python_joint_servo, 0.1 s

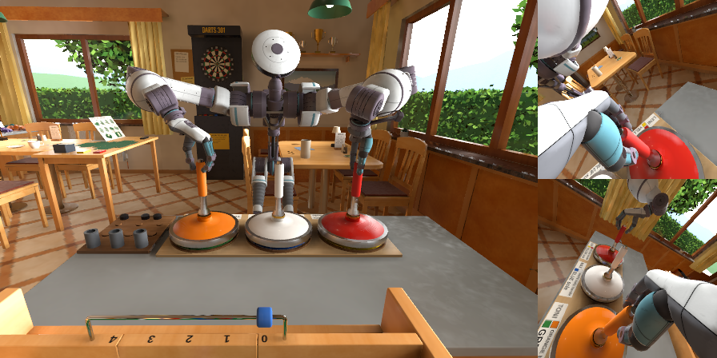R joints 150 64 -126 106 -54 49 136, 683 -279 283, 0 0 -100, 35 94 1, 35, tips 21 30 153, 30 86 155, 6 86 154. L joints 136 41 -113 87 122 -111 -148, 683 284 280, -1 1 -100, 98 -20 -1, 36, tips 22 -30 153, 30 -86 155, 6 -87 155. Torso joints 403. Base. Camera 1563 -42 505, -96 1 -29, 1 100 1
right.servo_j([2.621, 1.114, -2.202, 1.849, -0.947, 0.850, 2.369])
right.gripper.move(0.035)
right.move_thumb(0.021, 0.030, 0.153)
right.move_index(0.030, 0.086, 0.155)
right.move_middle(0.006, 0.086, 0.154)
left.servo_j([2.379, 0.724, -1.975, 1.521, 2.132, -1.942, -2.577])
left.gripper.move(0.036)
left.move_thumb(0.022, -0.030, 0.153)
left.move_index(0.030, -0.086, 0.155)
left.move_middle(0.006, -0.087, 0.155)
torso.move(0.403)
base.move(0.000, 0.000, 0.000)

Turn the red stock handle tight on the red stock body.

right.servo_j([2.515, 1.050, -2.104, 1.732, -0.797, 1.055, 1.989])
right.move_thumb(0.021, 0.031, 0.153)
left.servo_j([2.367, 0.767, -1.972, 1.485, 2.254, -1.842, -2.322])
left.move_thumb(0.022, -0.029, 0.153)
torso.move(0.406)
base.move(0.000, 0.000, 0.001)
